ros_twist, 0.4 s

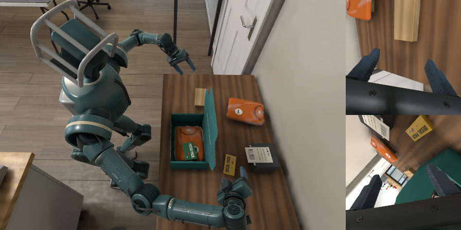R 596 -353 190, 26 77 -59, -64 -32 -70, 80. L 448 254 147, 60 -24 -76, -72 26 -65, 80. Base. Camera 355 -583 959, 1 55 -83, 100 0 1

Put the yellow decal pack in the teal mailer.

right_twist: {linear: {x: 0.061, y: 0.033, z: -0.108}, angular: {x: 0.04, y: 0.87, z: -0.72}}
right_gripper: {position: 0.080}
left_twist: {linear: {x: 0.001, y: 0.007, z: 0.002}, angular: {x: 0.02, y: -0.01, z: 0.00}}
left_gripper: {position: 0.080}
cmd_vel: {linear: {x: 0.000, y: 0.000}, angular: {z: 0.000}}
